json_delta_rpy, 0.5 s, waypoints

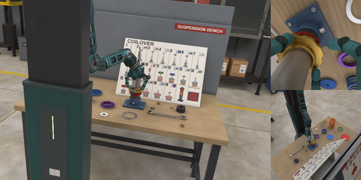R 444 -200 122, 19 0 -98, -50 86 -9, 73, tips 0 -50 152, 27 15 150, -47 27 153. Base. Camera -967 -430 692, 92 15 -37, 19 -98 9

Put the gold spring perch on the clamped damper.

{"arm": {"position": {"x": 0.5, "y": -0.1, "z": -8.7}, "rotation": {"roll": -0.2, "pitch": 0.1, "yaw": 0.0}, "grip": 0.34, "thumb": {"thumb_x": 0.0, "thumb_y": 13.8, "thumb_z": -2.3}, "index": {"index_x": 0.0, "index_y": -0.1, "index_z": 0.1}, "middle": {"middle_x": 18.0, "middle_y": -10.0, "middle_z": -2.8}}}
